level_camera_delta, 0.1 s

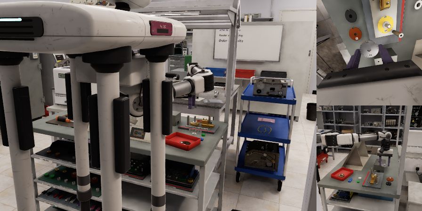R 205 403 1557, 1 100 0, -41 1 -91, 53. Base. Camera 514, 0 25 97, 100 -1 0

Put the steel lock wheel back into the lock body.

R508494452499500501490 B500500500
